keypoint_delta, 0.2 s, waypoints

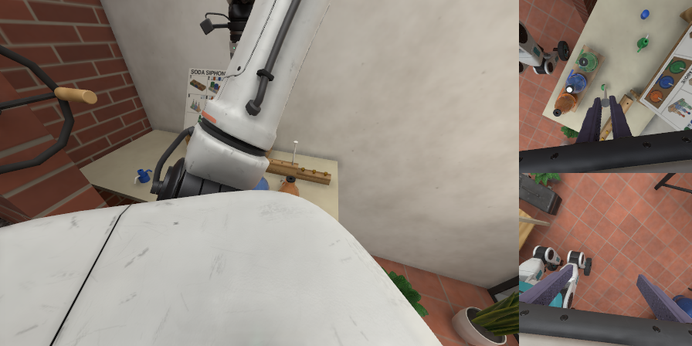R 257 233 -395, 0 100 0, 19 0 -98, 128. L -40 177 554, 1 100 1, -34 -1 94, 17. Base. Head 79 38. Camera 531, 0 62 78, 100 0 0

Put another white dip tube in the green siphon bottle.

R500500500500500500500500500 L471471459501499489494499506 B500500500
